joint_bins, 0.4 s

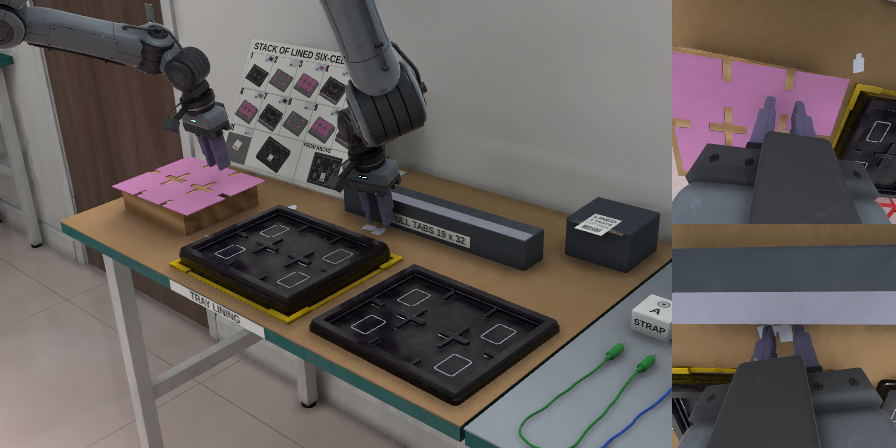R joints 11 16 -54 79 -18 -62 61, 377 -47 31, 22 4 -97, 18 -98 0, 25. L joints -27 40 -13 113 -38 -56 70, 268 299 102, 21 0 -98, 0 -100 0, 24. Torso joints 653. Base. Camera -727 -1087 732, 62 66 -42, 70 -71 -7

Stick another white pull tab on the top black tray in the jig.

131 125 123 114 136 137 126 68 128 128 128 128 128 128 128 64 128 128 128 128
